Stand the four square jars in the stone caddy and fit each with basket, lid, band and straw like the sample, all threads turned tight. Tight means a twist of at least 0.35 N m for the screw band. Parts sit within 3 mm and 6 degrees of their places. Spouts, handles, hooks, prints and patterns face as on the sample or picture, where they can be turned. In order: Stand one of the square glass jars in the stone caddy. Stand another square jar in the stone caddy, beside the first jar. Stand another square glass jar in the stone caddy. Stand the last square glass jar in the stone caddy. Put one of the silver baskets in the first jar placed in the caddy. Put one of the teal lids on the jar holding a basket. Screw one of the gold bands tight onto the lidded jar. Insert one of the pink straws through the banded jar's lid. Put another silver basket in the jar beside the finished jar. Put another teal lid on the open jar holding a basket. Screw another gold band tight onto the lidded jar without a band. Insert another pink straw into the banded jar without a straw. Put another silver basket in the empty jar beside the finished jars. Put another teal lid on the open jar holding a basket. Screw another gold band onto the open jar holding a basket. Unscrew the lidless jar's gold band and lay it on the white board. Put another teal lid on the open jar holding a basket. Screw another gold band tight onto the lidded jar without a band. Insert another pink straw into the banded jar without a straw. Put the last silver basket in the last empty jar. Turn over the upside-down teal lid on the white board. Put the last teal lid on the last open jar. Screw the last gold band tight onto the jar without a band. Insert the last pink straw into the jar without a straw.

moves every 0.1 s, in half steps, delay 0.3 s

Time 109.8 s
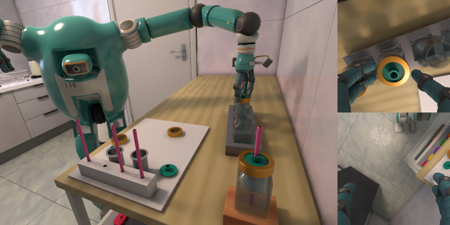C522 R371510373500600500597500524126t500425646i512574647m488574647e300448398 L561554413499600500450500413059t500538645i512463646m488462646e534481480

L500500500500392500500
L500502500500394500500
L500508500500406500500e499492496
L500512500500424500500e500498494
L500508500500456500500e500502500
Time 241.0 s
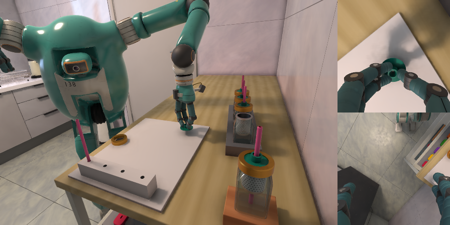C522 R371510373500600500597500524126t500425646i512574647m488574647e301447398 L509570401500600501542501409007t500514645i512490646m488490646e529473461

L579440445
L582442442
L585450443e484498457
L583458444e479504448
L578472447e477516442
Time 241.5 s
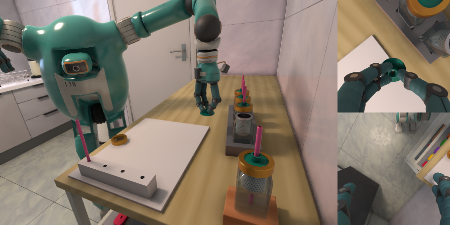C522 R371510373500600500597500524126t500425646i512574647m488574647e301447398 L528553388499600501542501409007t500514645i512490646m488490646e528471458

L567488455
L545516471500500500500
L526524483
L513518494
hold
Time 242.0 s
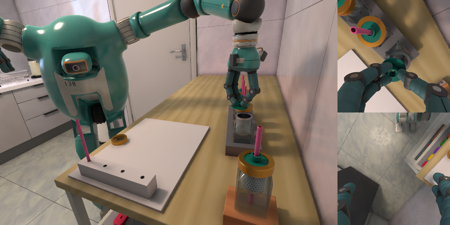C522 R371510373500600500597500524126t500425646i512574647m488574647e301447398 L546548375498600501542502409007t500514645i512490646m488490646e522476443

L500500500499500498500
hold
hold
L502506499
L502510499
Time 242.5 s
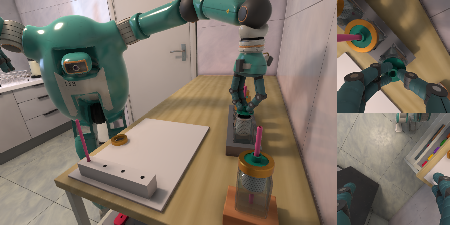C522 R371510373500600500597500524126t500425646i512574647m488574647e301447398 L548550374498600500542501409007t500514645i512490646m488490646e521478442

L500510500
L499508498
L500508500
hold
L500502500
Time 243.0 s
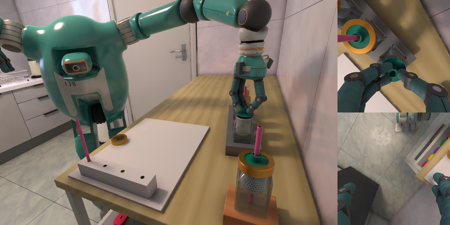C522 R371510373500600500597500524126t500425646i512574647m488574647e301447398 L548552374499600500542501409007t500514645i512490646m488490646e521479441

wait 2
Lt500497499i500502499m500502499
L500500500500498500500t500499500i500501500m500501500
Lt500502500i500498500m500498500
L500500500500500500500t500503500i500497500m500497500
Lt500504500i500496500m500496500
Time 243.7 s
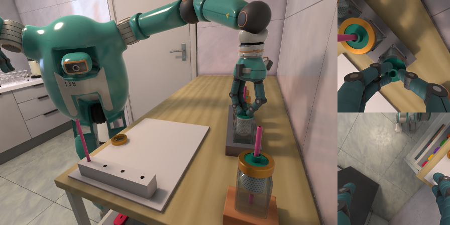C522 R371510373500600500597500524126t500425646i512574647m488574647e301447398 L548553374499600500542501409008t500514645i512489646m488489646e521479441

L500496500t500508500i500491500m500491500
L500480500i500490500m500491500
L500466500t500505500
L500474500m500496500
L501492502500502500500
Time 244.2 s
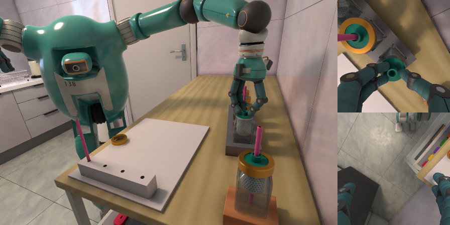C522 R371510373500600500597500524126t500425646i512574647m488574647e301447398 L548551374499600500542501409024t500522645i512481646m488481646e521478442

hold
L500500500
L496500499t500504500i500496500m500495500
L474504504500496500500t500513500i500488500m500487500
L449510510500494500500t500520500i500480500m500480500
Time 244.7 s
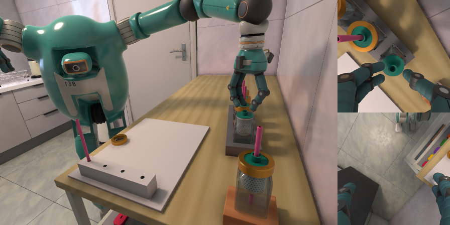C522 R371510373500600500597500524126t500425646i512574647m488574647e301447398 L548548374499600500541501409030t500524645i512477646m488478646e521477442

L420516518500490500500
L396520523500484500500
L380522524500482500500e506474523
L372526527501482502500e499476511
L370526528501480502500
